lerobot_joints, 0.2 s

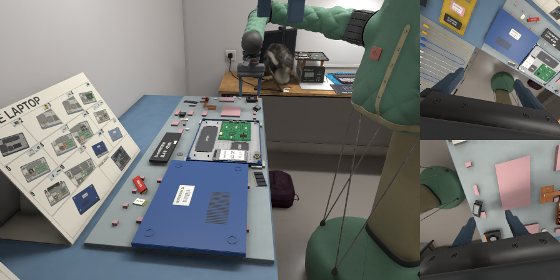R joints 106 66 -113 136 88 -79 -4, 540 -279 89, 0 1 -100, 95 -30 0, 65. L joints 120 61 -96 94 -74 109 -145, 739 461 446, 0 0 -100, 0 -100 0, 110. Torso joints 649. Base. Camera 921 911 467, -15 -89 -44, -98 18 -1
{"right_j1.pos": 105.5, "right_j2.pos": 66.2, "right_j3.pos": -112.6, "right_j4.pos": 135.6, "right_j5.pos": 87.9, "right_j6.pos": -79.2, "right_j7.pos": -4.2, "right_grip.pos": 60, "left_j1.pos": 120.4, "left_j2.pos": 61.2, "left_j3.pos": -95.9, "left_j4.pos": 94.1, "left_j5.pos": -73.7, "left_j6.pos": 109.3, "left_j7.pos": -145.1, "left_grip.pos": 100, "t1.pos": 649.1, "forward.pos": 0.0, "left.pos": 0.0, "turn_left.pos": 0.0}

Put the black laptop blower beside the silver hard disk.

{"right_j1.pos": 106.4, "right_j2.pos": 73.5, "right_j3.pos": -113.4, "right_j4.pos": 137.4, "right_j5.pos": 87.2, "right_j6.pos": -81.2, "right_j7.pos": -9.4, "right_grip.pos": 60, "left_j1.pos": 120.4, "left_j2.pos": 61.2, "left_j3.pos": -95.9, "left_j4.pos": 94.0, "left_j5.pos": -73.7, "left_j6.pos": 109.3, "left_j7.pos": -145.1, "left_grip.pos": 100, "t1.pos": 649.1, "forward.pos": 0.0, "left.pos": 0.0, "turn_left.pos": 0.0}
